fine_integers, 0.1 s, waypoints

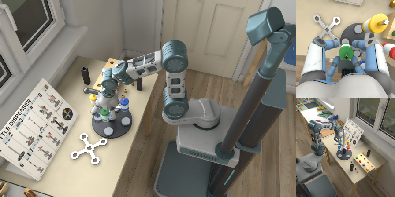R 540 146 205, 20 1 -98, -59 -79 -14, 57, tips 0 -38 157, 38 0 157, 0 39 158, -38 0 157. Base. Camera 136 819 1281, 16 -60 -78, -96 -29 2
54015,14570,20524,-28880,9756,-2915,5734,0,-3780,15725,3809,0,15729,0,3854,15771,-3808,0,15723,0,0,0

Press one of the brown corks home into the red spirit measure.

53656,14577,23684,-28872,9753,-2931,5771,0,-3808,15705,3848,0,15664,0,3913,15689,-3827,0,15716,-19,3,-1
